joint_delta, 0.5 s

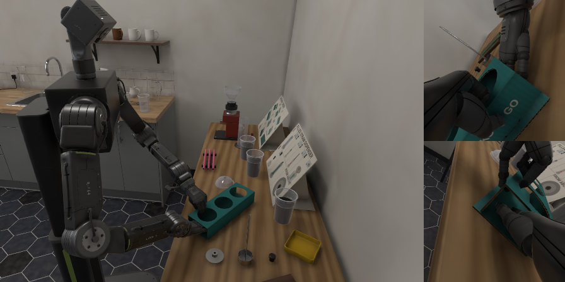R joints -5 38 -36 98 35 -31 -9, 377 -168 -13, 4 5 -100, 77 63 6, 26, tips 46 87 63, 23 121 81, 4 129 85, -15 122 81, -33 103 71. L joints 24 18 -68 89 16 -33 6, 422 -77 41, 23 -12 -97, -46 86 -22, 0, tips 10 -27 103, 15 -40 101, 5 -36 104, -9 -36 47, -19 -35 43. Torso joints 928. Base. Camera 280 -951 808, 19 88 -43, 98 -20 2

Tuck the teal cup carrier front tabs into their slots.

R503498499497499492501497t500500500i500500500m499491507r500501499l500500501 L499498499488500515497501t501462477i502508496m496521482r500500500l500500500 B500500500
